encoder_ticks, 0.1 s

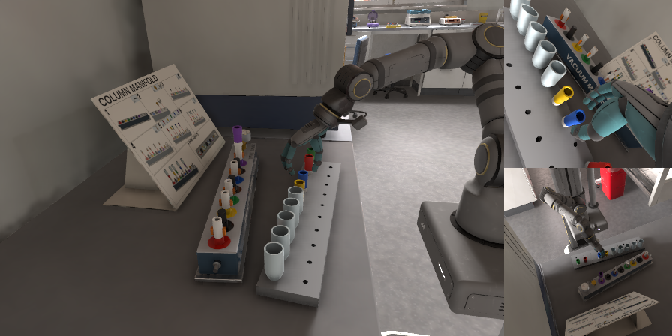R joints -88 -46 -78 121 -55 41 15, 467 -10 82, 0 0 -100, 95 32 0, 42, tips 12 12 104, 20 66 105, 6 66 105. Torso joints 457. Base. Camera 431 689 431, 19 -87 -44, -98 -20 -4
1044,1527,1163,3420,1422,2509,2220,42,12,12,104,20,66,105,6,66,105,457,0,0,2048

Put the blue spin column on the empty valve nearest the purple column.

1030,1529,1118,3445,1386,2466,2241,34,12,16,104,20,62,105,6,61,105,458,0,0,2048
